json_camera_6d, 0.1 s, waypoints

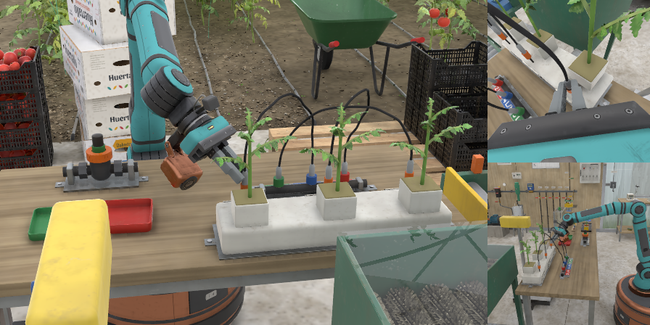R -7 24 1306, 66 74 -12, -54 36 -76, 11. Camera 705, -1 -90 -43
{"arm": {"position": [-0.007, 0.024, 1.306], "rotation": [0.517, -0.568, -0.640, -0.541, 0.362, -0.759], "gripper": 0.011}}

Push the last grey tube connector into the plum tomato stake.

{"arm": {"position": [-0.007, 0.022, 1.305], "rotation": [0.518, -0.567, -0.640, -0.542, 0.362, -0.759], "gripper": 0.000}}
